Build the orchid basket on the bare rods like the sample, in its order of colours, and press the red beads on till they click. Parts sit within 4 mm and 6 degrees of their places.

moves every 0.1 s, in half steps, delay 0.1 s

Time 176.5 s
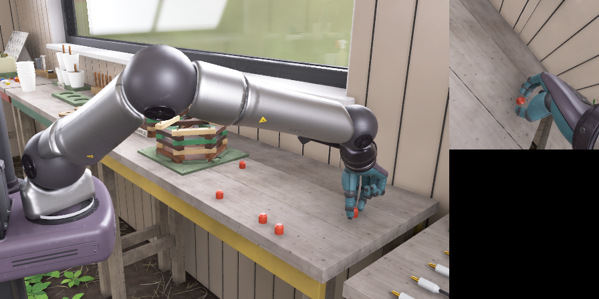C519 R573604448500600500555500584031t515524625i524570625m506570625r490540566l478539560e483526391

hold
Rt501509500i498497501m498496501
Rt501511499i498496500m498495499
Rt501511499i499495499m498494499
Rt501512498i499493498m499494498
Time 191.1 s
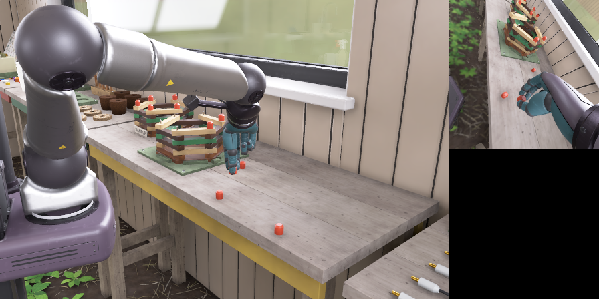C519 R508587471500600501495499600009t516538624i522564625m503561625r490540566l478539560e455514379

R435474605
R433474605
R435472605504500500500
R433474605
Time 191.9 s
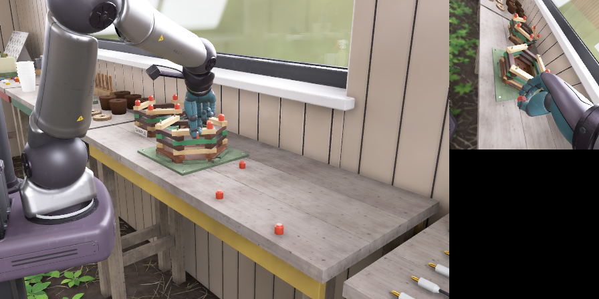C519 R483577511499600502495498600009t515538624i522564625m503561625r490540566l478539560e457497405

R440474594
R451480577504500500500
R464486557
R480490529
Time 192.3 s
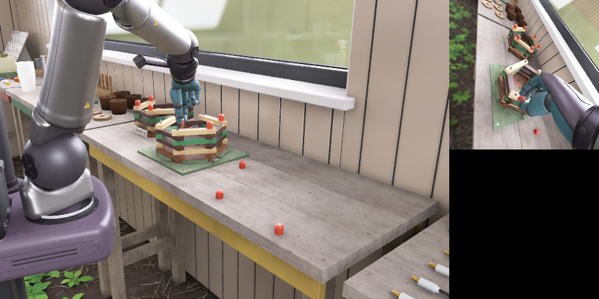C519 R475574525499600503495497600009t515538624i522564625m503561625r490540566l478539560e456493415

hold
R498498500
hold
hold
hold
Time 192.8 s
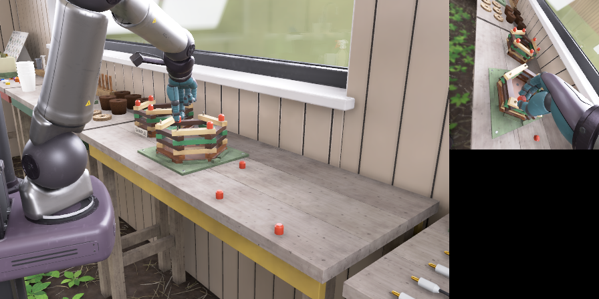C519 R473573527499600504495496600009t515538624i522564625m503561625r490540566l478539560e456492418

hold
R500498496
R500500494
hold
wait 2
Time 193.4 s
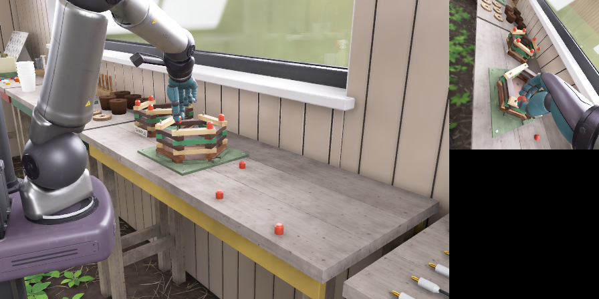C519 R473573527499600504495496600009t515538624i522564625m503561625r490540566l478539560e456492418

R498508500
R496520500498500500500
R496528500
R496526500
R498516498
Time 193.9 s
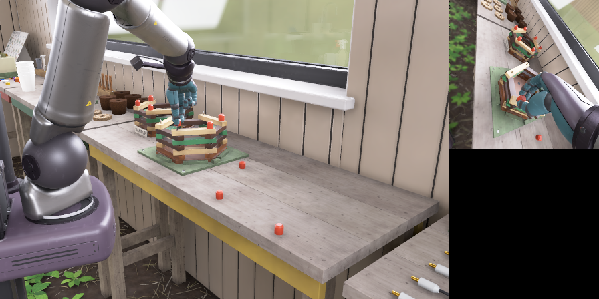C519 R473576527499600503495497600009t515538624i522564625m503561625r490540566l478539560e457492419

hold
hold
R500500498
hold
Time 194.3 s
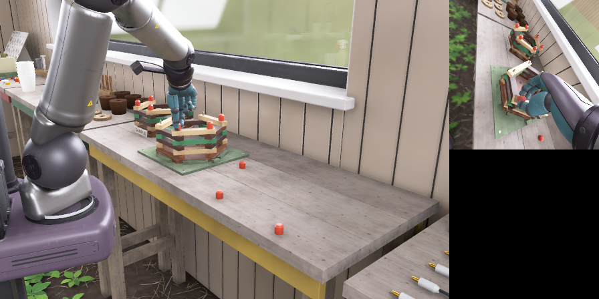C519 R473578527499600503495497600009t515538624i522564625m503561625r490540566l478539560e458492420

Rt500510496i499494498m500496498
Rt500503499i500498500m500499500
Rt500499500i500501500m500501500
R498496498t500497500i500503500m500503500
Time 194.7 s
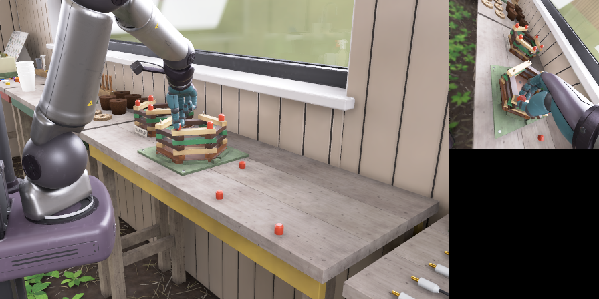C519 R473578527499600503495497600010t515537624i522564626m503562625r490540566l478539560e458492420

R498492498t500495500i500505500m500505500
R500482498498500498500t500486500i501510500m501510500
R500472502494500498500t500489500i501506500m502507500
R499466510494500498500i501500500m503502500
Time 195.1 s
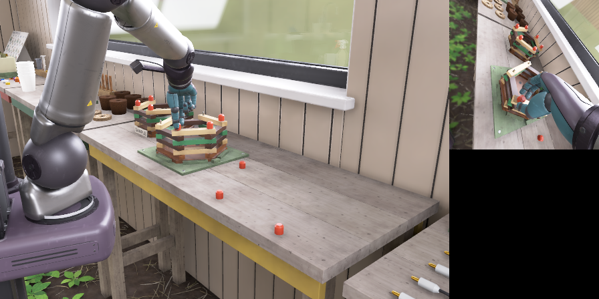C519 R473577527499600503495497600022t515531624i522570626m503568625r490540566l478539560e457492420

R497468522i501497500
R498480532
R499494538
R498508528
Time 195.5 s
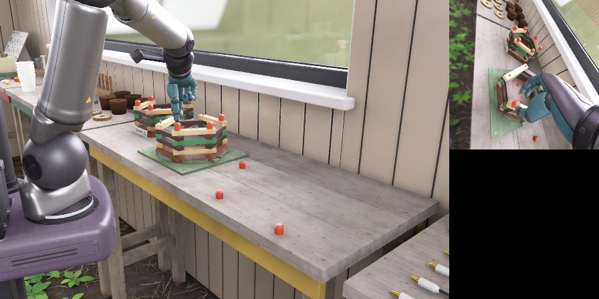C519 R473572530500600500495500600031t515524624i523570625m506570625r490540566l478539560e455490423

R499518514
R500524502
R500526498
R500528496t499500500
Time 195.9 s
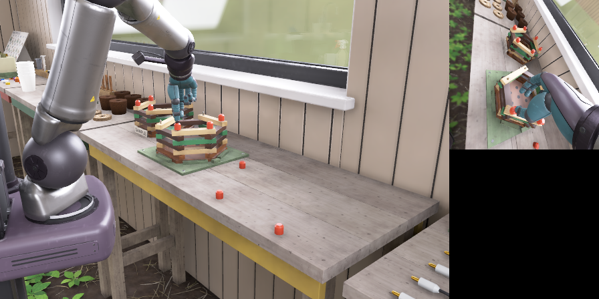C519 R473574534500600500495500600031t516524624i524570625m506570625r490540566l478539560e457490427

R500534496
R498534496
R500534496t499501501
Rt499501502
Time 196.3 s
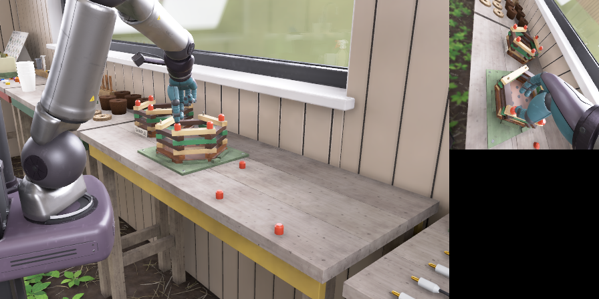C519 R473575534500600499495501600031t515523623i524570625m506570625r490540566l478539560e458490429

hold
hold
R500512496
R500492496
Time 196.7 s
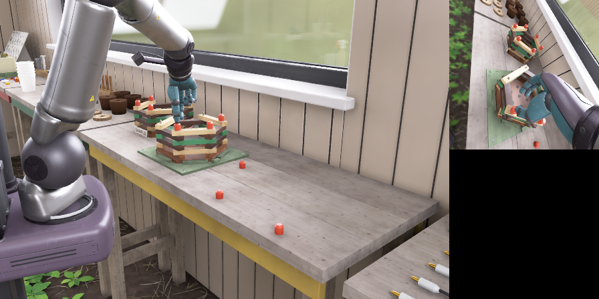C519 R473575534500600498496502600031t515524624i524570625m506570625r490540566l478539560e457490429

R503476490
R508464477t499498501
R524468446t500499500
R539486417
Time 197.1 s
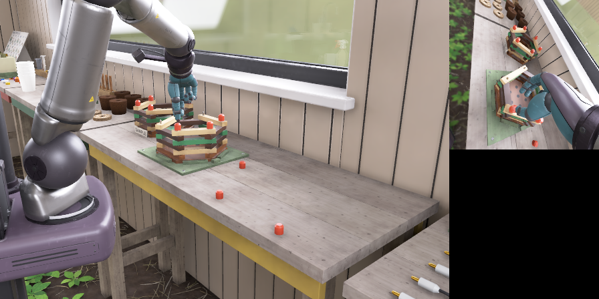C519 R474572533500600499495501600031t514524625i524570625m506570625r490540566l478539560e456490426

R549508394t501500499
R551524388
R549538388
R547550393
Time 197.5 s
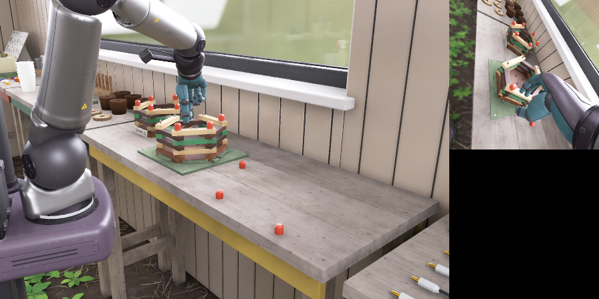C519 R481572517500600500495500600031t515524625i524570625m506570625r490540566l478539560e455493411

R547554395
R547556395
R547556395
R547556395
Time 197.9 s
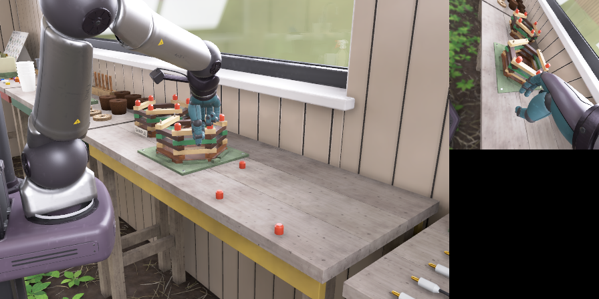C519 R490581498500600500495500600031t515524624i524570625m506570625r490540566l478539560e456501396

R545554399
R542552405
R535542421
R526530442
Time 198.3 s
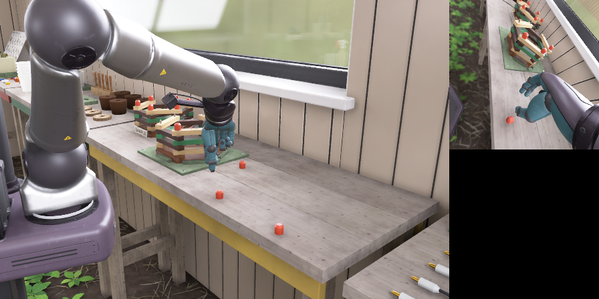C519 R499592478500600501495499600031t515524624i524570625m506570625r490540566l478539560e456511382

R514516467
hold
R500502498
hold
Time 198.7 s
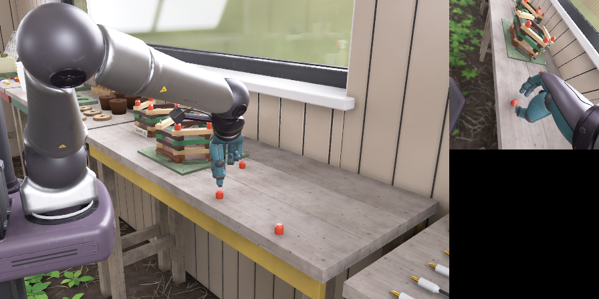C519 R502595472500600500495500600031t515524624i524570625m506570625r490540566l478539560e455513380

hold
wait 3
R498498502
hold
hold
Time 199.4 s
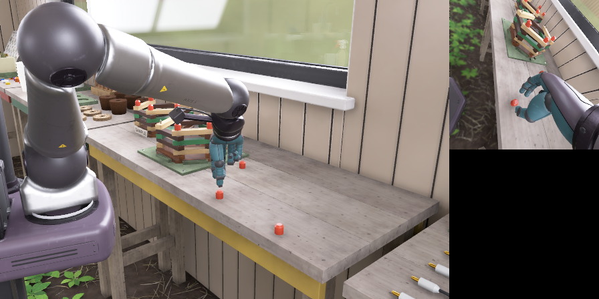C519 R502595472500600500495500600031t515524624i524570625m506570625r490540566l478539560e455513380

hold
R498518500
R498536500
R498548500
R498546500
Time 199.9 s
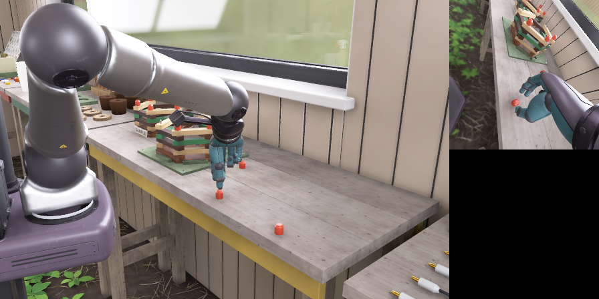C519 R502598472500600500495500600031t515524624i524570625m506570625r490540566l478539560e457514380

R498532500
hold
hold
hold
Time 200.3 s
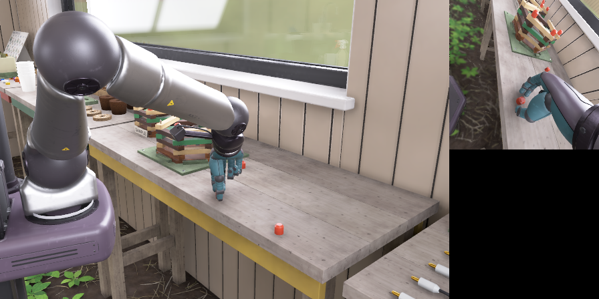C519 R502604473500600500495500600031t515524624i524570625m506570625r490540566l478539560e460516380

Rt501508500i498497500m498496501
Rt500510500i499495499m498495500
Rt500510499i499494499m498495499
Rt501511498i500494499m499494498
Rt502511498i499495500m500494499
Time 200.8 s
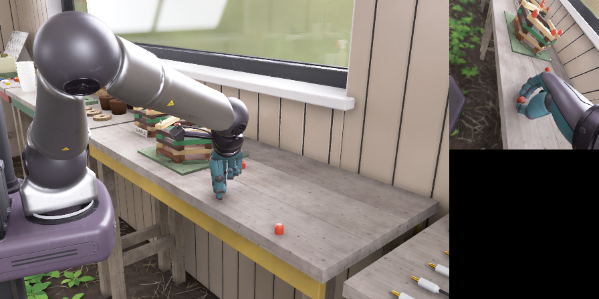C519 R502604473500600500495500600018t515533624i522565625m504565625r490540566l478539560e460516380

Rt502510498i499495499m500495499
Rt501511498i499494499m500495499
Rt500513496m500494498
Rt499514495
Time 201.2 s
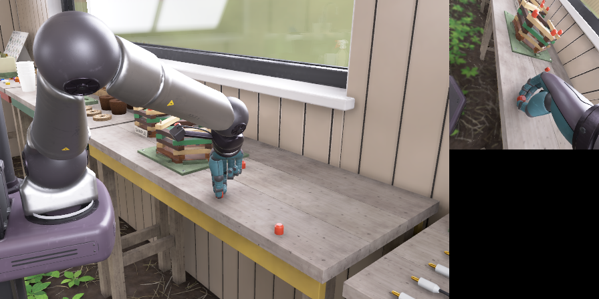C519 R502604473500600500495500600010t517537624i522564625m504561624r490540566l478539560e460516380

Rt499515495m501495498
hold
Ri499493497
hold
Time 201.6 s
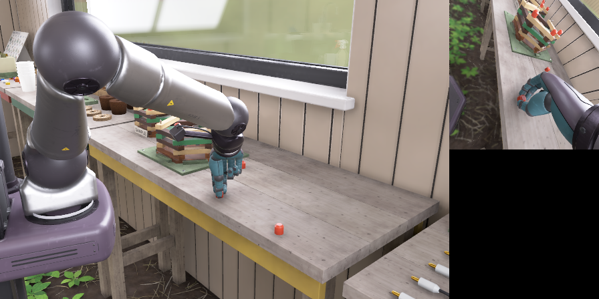C519 R502604473500600500495500600009t516539624i522565626m504561625r490540566l478539560e460516380

R500496500
R498478500
R496454504
R487434521
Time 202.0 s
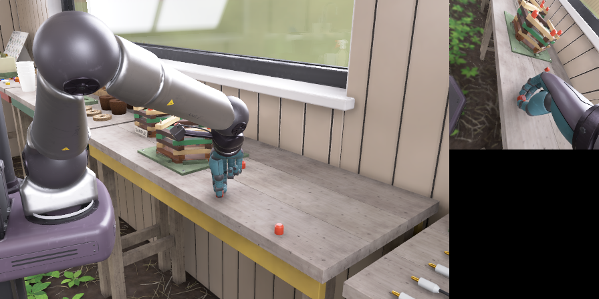C519 R502603473500600500495500600009t516539624i522565625m504561625r490540566l478539560e459515380

R475422542
R458426567502500500500
R448434584
R442442594
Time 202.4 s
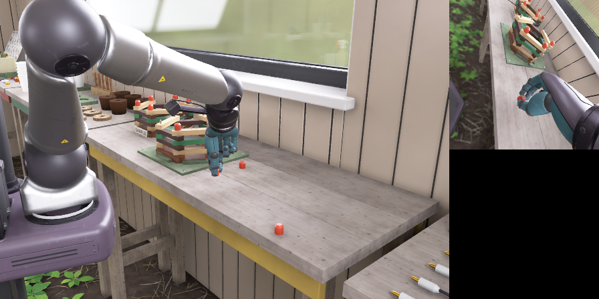C519 R499590479500600500495500600009t516539624i522565625m504561625r490540566l478539560e455509384

R440444598
R440444598502500502500
R438448598
R439454600
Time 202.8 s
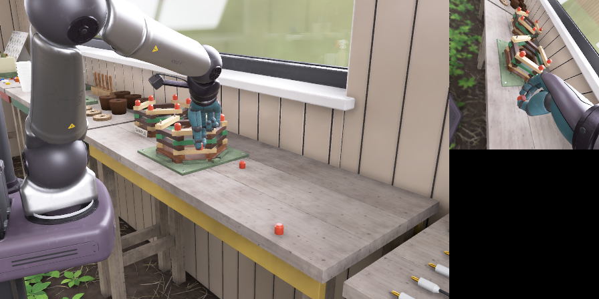C519 R488580496500600501495499600009t516539624i522565625m504561625r490540566l478539560e454501394

R437460602504500500500
R437468606
R435476607
R435484607
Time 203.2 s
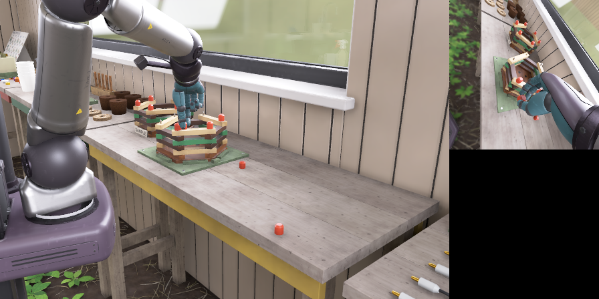C519 R477573514500600502495498600009t516539624i522565625m504561625r490540566l478539560e453494408

R435492607
R437496604504500500500
R440500596
R453506573
